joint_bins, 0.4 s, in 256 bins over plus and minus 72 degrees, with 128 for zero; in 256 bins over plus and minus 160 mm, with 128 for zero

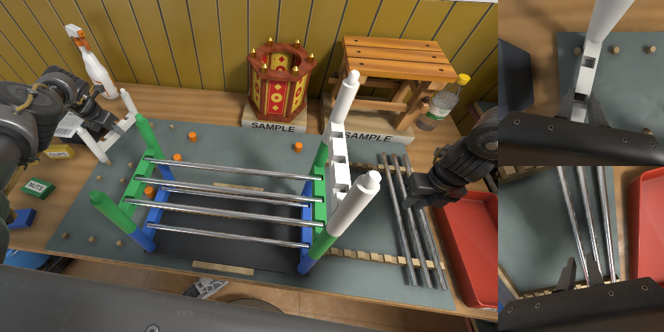R joints 95 49 -125 101 -59 -2 -40, 483 -389 116, 0 0 -100, 1 -100 0, 20. L joints 75 35 -127 21 -35 38 -91, 661 584 74, 29 -7 -95, -24 -97 0, 24. Torso joints 851. Base. Head 9 54. Camera 122 11 716, 58 9 -81, 15 -99 0

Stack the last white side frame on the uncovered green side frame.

128 128 128 128 128 128 128 47 131 131 131 134 124 124 125 0 128 128 128 128 128 128
